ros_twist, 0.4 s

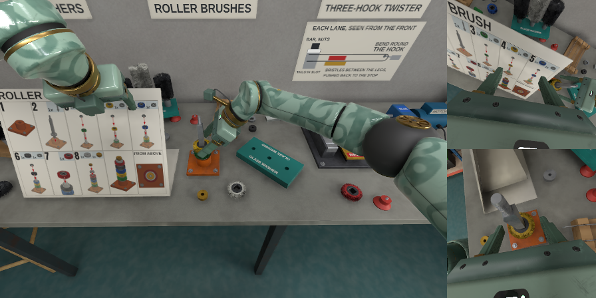R 606 59 94, 3 64 -77, 100 -5 0, 75. L 542 246 266, 56 13 -82, 24 -97 1, 76. Base. Head 0 46. Camera 170 0 518, 70 0 -72, 0 -100 0

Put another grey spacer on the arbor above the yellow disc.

right_twist: {linear: {x: -0.004, y: -0.062, z: 0.078}, angular: {x: 0.00, y: 0.00, z: 0.00}}
right_gripper: {position: 0.075}
left_twist: {linear: {x: 0.000, y: 0.000, z: 0.000}, angular: {x: 0.00, y: 0.00, z: 0.00}}
left_gripper: {position: 0.076}
cmd_vel: {linear: {x: 0.000, y: 0.000}, angular: {z: 0.000}}
head: {pan: 0.00, tilt: 0.00}
